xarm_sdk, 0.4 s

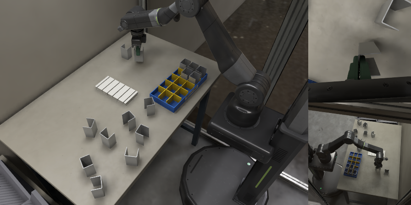R 691 -34 96, 0 0 -100, 49 -87 0, 2. Base. Camera -22 839 960, 38 -54 -75, -82 -57 0
arm.set_servo_cartesian([691.1, -33.9, 96.3, -179.9, -0.1, 29.6])
arm.set_gripper_position(12)
base.move(0.0, 0.0, 0.0)

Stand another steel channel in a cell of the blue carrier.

arm.set_servo_cartesian([647.8, -41.9, 172.7, -179.9, 0.0, 5.5])
arm.set_gripper_position(0)
base.move(-0.2, -0.1, 0.0)
